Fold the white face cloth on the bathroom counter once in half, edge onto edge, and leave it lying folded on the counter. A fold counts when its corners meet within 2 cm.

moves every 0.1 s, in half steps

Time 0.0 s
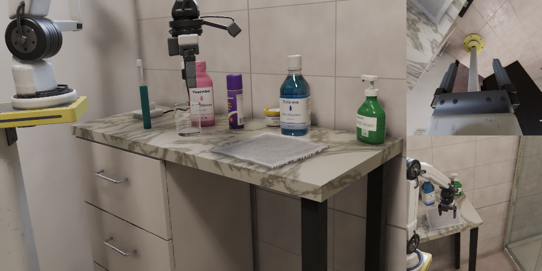C515 R493532472500600500509500400068

hold
R504504506500498500500
R510512516500494500490
R520526535500486500500
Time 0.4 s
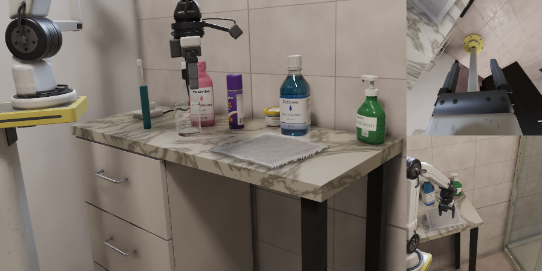C515 R494534474500600500512500401058

R532542557500478500491
R540554572500472500500
R545560579500468500492
R546560582500468500500
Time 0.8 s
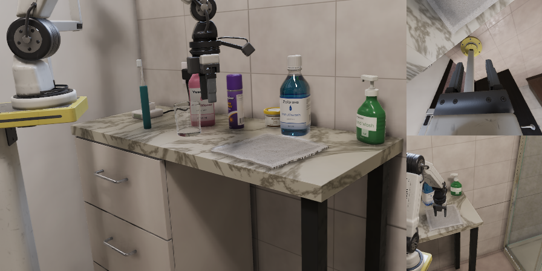C515 R503546489500600499533500405042

R546560582500468500492
R545560579501468498500
R544558576501470498492
R538550566502470501500
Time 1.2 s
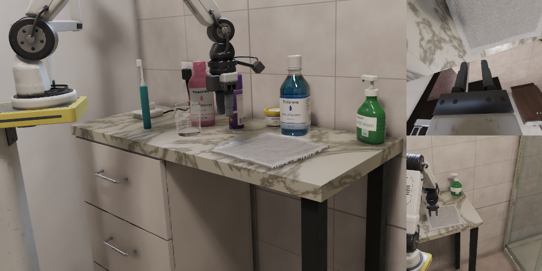C515 R512558506500600499553499415026

R532542557502470501500
R530540551500478500500
R533546555501490498500
R529542548
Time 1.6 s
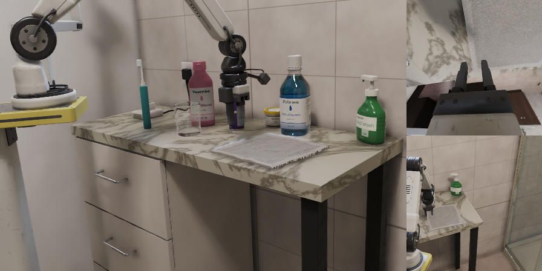C515 R519567517500600500563500423026

R519532537
R510518521500500500500
R504508509
R502502501
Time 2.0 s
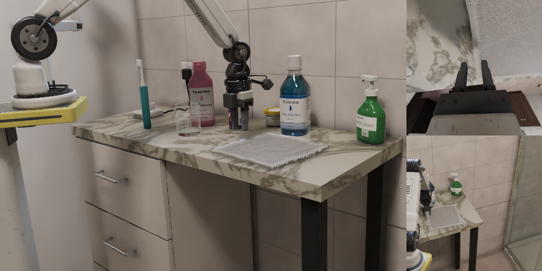C515 R521570521500600500564500423026

hold
hold
R500512500
R500526500
R500536500
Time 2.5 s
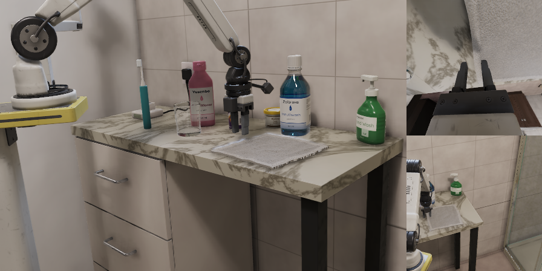C515 R521574521500600500563500423026

R502540501
R502536501
R500526500500500500493
R502514496
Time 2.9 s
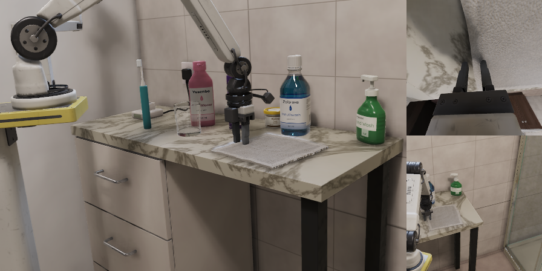C515 R521580521500600500563500423019

R503508495500500500490
R504508493
R504508493499500502494
R505508491
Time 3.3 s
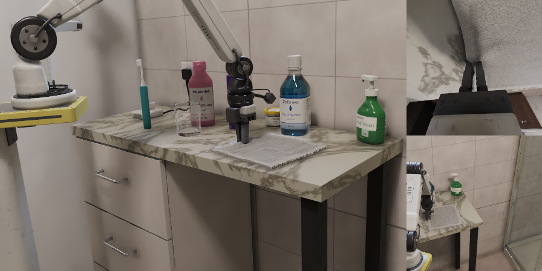C515 R522580520500600500563500423007

R502508492
R502508492
hold
R500508496500500500500
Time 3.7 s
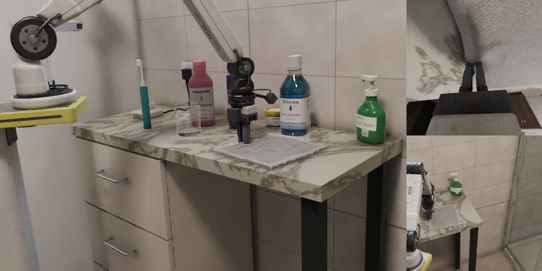C515 R523580519500600500564500423007

hold
R500502496502500501500
R503496495503500504500
R505486491503500504500
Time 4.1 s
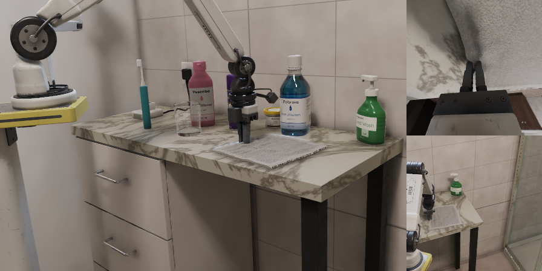C515 R523579518499600501564502423005

R506476492504500504500
R505476494504500504495
R504482496
R502490496502500501500
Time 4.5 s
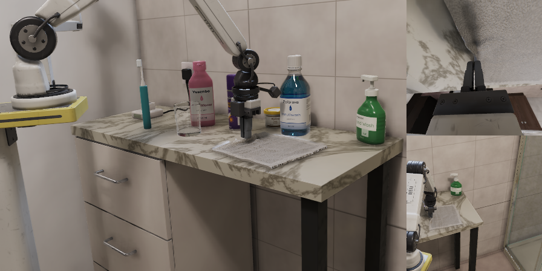C515 R524575517497600504564505423003

hold
R500500500
hold
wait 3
R503492495504500504500
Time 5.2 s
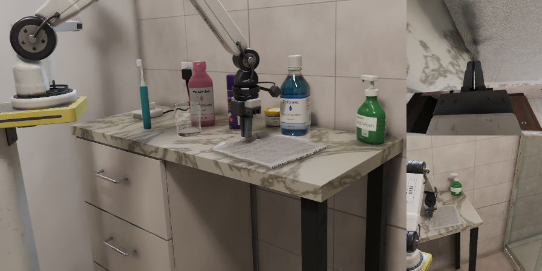C515 R524574517496600504564506423003

R507484490510500507500
R516472481516500513500
R525466472522500518500
R533468461525500522500
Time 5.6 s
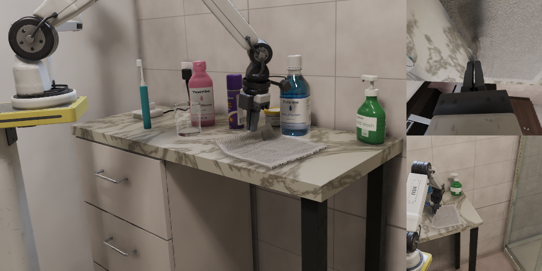C515 R528569512486598517562522425003

R541474451522500518500
R551480439516500513500
R559486429508500506500
R563498424
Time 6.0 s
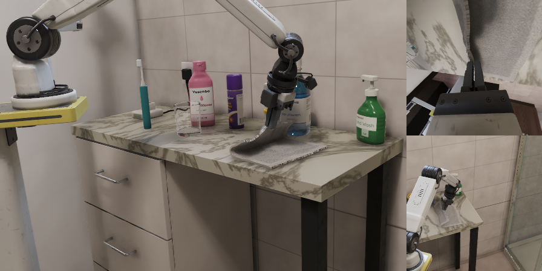C515 R539565499479594526560534428002

R561512428500498500500
R551528439496498498500
R541538449
R530542464497500496500
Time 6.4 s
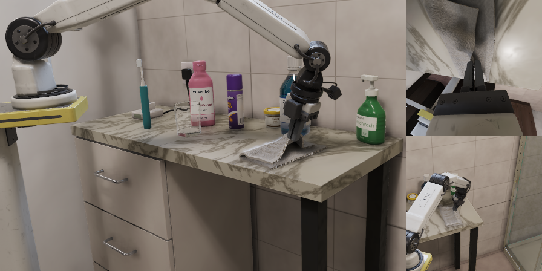C515 R549571486479595524561532428002

R523542473
R514536485
R506526492
R502514496
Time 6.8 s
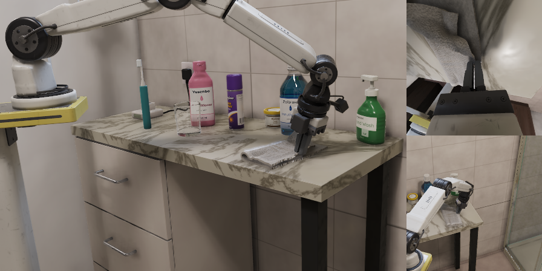C515 R552577484480595524561531427002

hold
hold
hold
R503502499498500499510
R504502497498500499520
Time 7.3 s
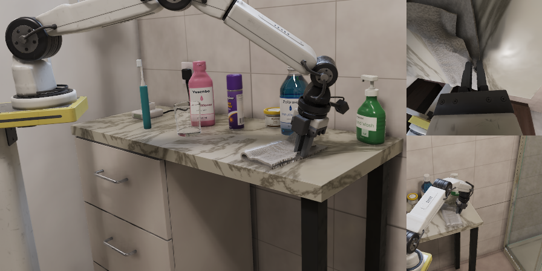C515 R552578483481595523561530427019

R505500494
R507498490500500500506
R508494488
R507490490
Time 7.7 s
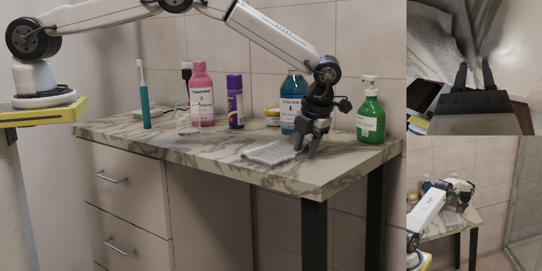C515 R554577481481595523561530427028

R506474492495500497500
R501454494489500490516
R485432499485500486500
R468420502482500486517
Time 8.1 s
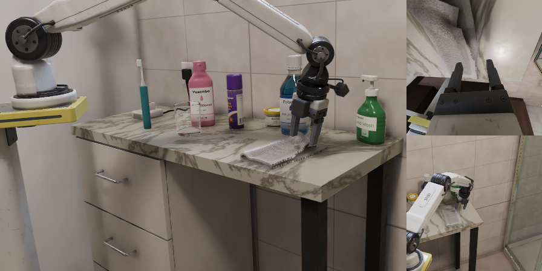C515 R552566480488598515563520425055

R455414504484500487500
R451418504486500488507
R460436504488500492500
R474458503494500495500
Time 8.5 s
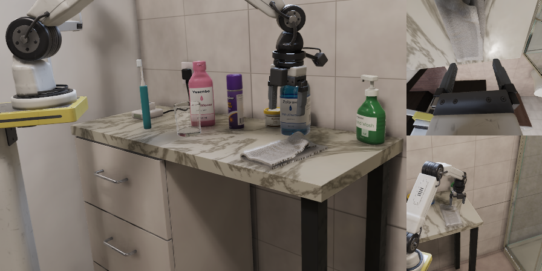C515 R543551481495600506564508424068

R487478500
hold
hold
hold
R510510507498506499493
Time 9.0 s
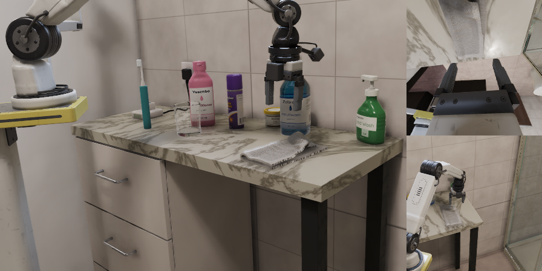C515 R542549481496600506564507423068

R520522517496514498478
R536536530495524497500
R547546540495534497484
R551550541493538496500
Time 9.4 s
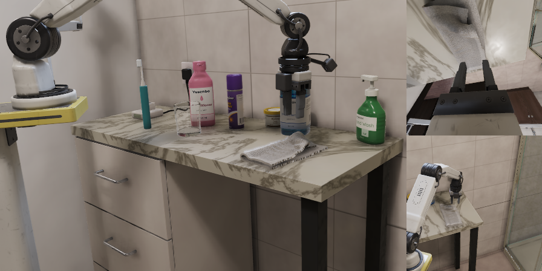C515 R551557488498600502548503412030

R548548538493536496496
R546548537495526497500
R545546536498514499500
R536538530500506500500
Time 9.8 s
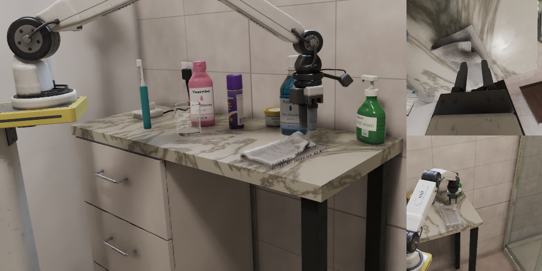C515 R560567495499600499533500406026

R526528520
R513516509
hold
hold
hold
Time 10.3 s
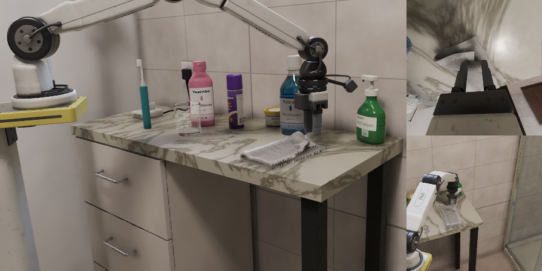C515 R563570497499600500533500406026

R502512501
R502524501
R499534502501500498500
R499536502
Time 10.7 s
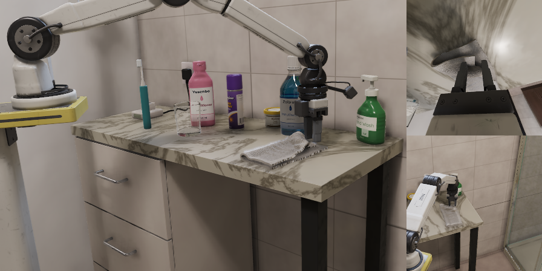C515 R563575497500600500533500406026

R500534500
R500524500500500500493
R499514502
R499506506500500500493
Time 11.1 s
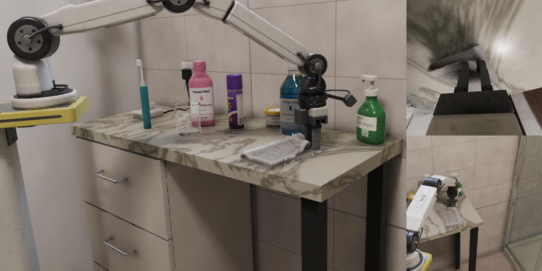C515 R563579498500600500533500406013

R498504508
R495504509500500500494
R495504509500498500494
R495504509
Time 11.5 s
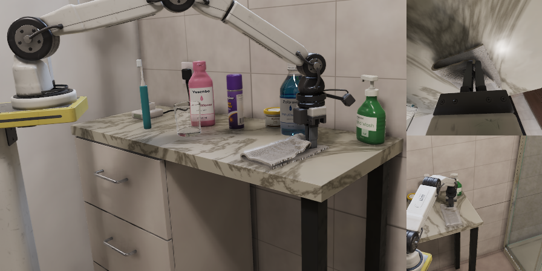C515 R562579499501600500533500406004

hold
R496504504
R496504503
hold
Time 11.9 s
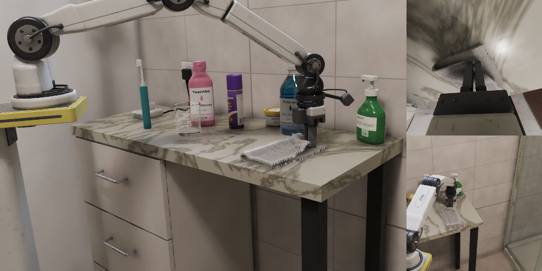C515 R562579500501600500533500406004

R499496502
R500488500
R503484499
R504482497
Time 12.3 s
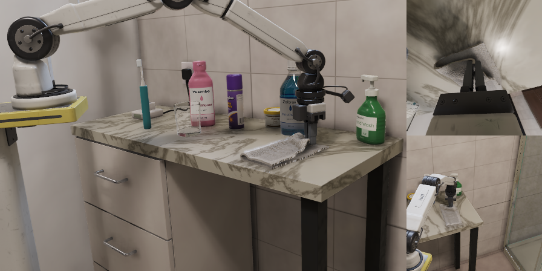C515 R562577500500600500534500406003

R504488497
hold
hold
hold
R504498500503494499500
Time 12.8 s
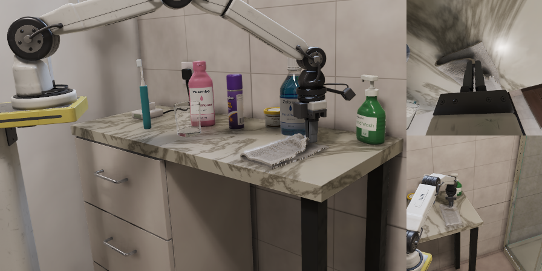C515 R563576500500600500534500406003

R510496498508488497500
R516496495513480496500
R521496495516476495500
R521498497518472496500
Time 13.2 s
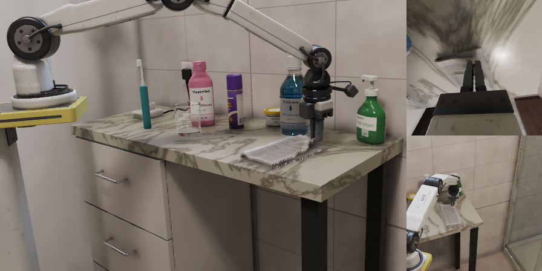C515 R566575499503599510547508412003

R521500499517472497500
R519504498517474497495
R515508497517476497500
R511512496512484499500
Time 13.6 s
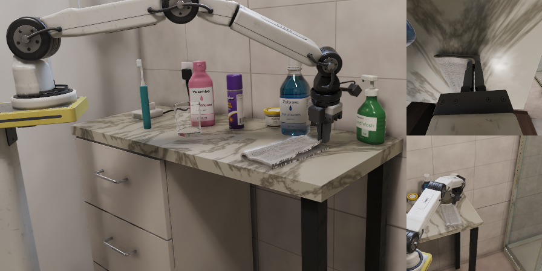C515 R570576498502597522563517424002

R507514495
R504510496
hold
hold
hold
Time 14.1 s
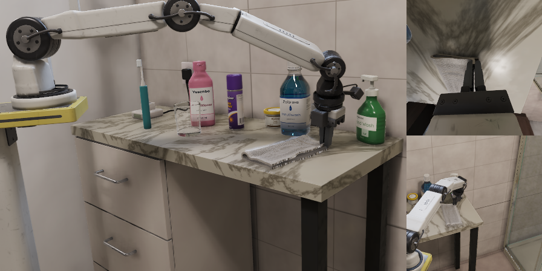C515 R571577498501597523564517425002

R501502498500500500510
R504502496500500500520
R506500492
R507498490500500500506
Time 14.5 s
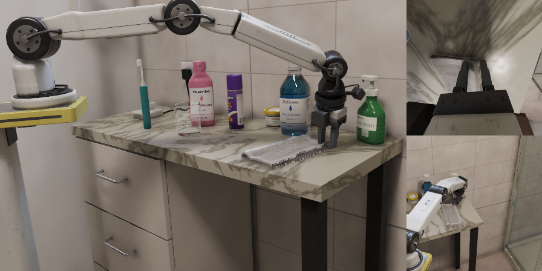C515 R571577497501597523563517425028

R509496491
R509490491498500499500
R504474493496500498500
R497454496494500495516
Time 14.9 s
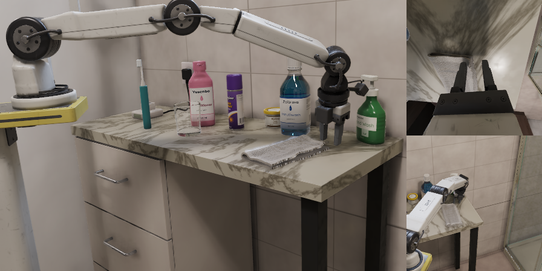C515 R573574495502598522564515424039

R485436499493500492500
R470426501494500495517
R460420500494500495500
R453418499496500496507
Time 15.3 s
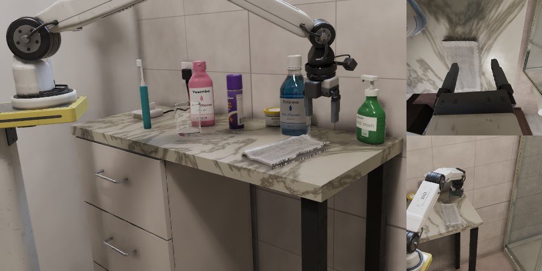C515 R566558495507598517564509424068

R458430499496500498500
R471452499496500498500
R485476499
R496492500
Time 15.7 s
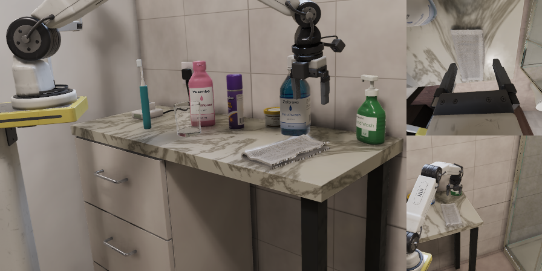C515 R561549495508598515564506424068

hold
hold
R500500500
hold
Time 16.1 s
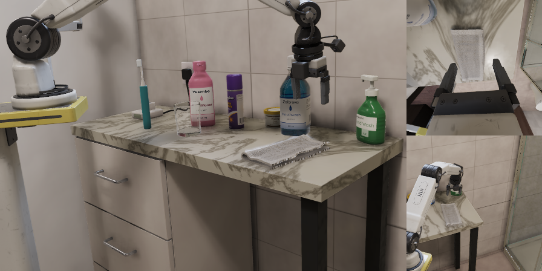C515 R561549495508599515564506424068

hold
hold
hold
hold
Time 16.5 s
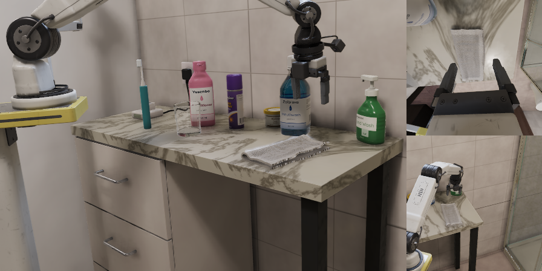C515 R561549495508599515564506424068

done
